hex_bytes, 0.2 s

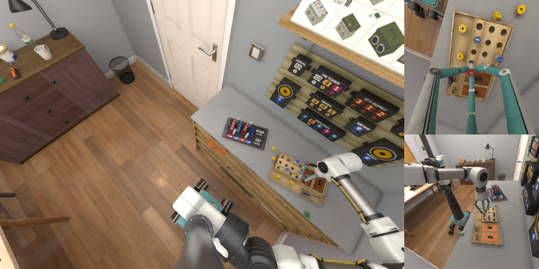R 583 940 159, 0 100 0, 75 0 67, 12, tips 0 -13 198, 10 6 199, -11 6 199. Base. Camera 1046, -1 91 40, 100 1 0

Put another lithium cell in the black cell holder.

95B7F16A27FC7EC798FF8800800800800800800800800800800800800
